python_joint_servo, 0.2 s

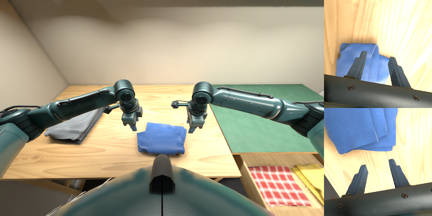R joints 72 40 -82 113 72 -91 -18, 417 -133 885, 8 0 -100, 100 -1 8, 44. L joints 66 37 -74 110 68 -96 -22, 430 129 885, 8 1 -100, 100 -1 8, 44. Torso joints 385. Base. Head 0 45. Camera 110 0 1315, 71 0 -71, 0 -100 0
right.servo_j([1.260, 0.695, -1.429, 1.976, 1.248, -1.583, -0.307])
right.gripper.move(0.044)
left.servo_j([1.160, 0.645, -1.299, 1.918, 1.191, -1.673, -0.379])
left.gripper.move(0.044)
torso.move(0.385)
base.move(0.000, 0.000, 0.000)
head.move(0.001, 0.787)

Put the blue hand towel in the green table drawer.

right.servo_j([1.248, 0.642, -1.439, 1.884, 1.226, -1.560, -0.338])
left.servo_j([1.164, 0.554, -1.317, 1.777, 1.161, -1.647, -0.424])
head.move(0.002, 0.786)
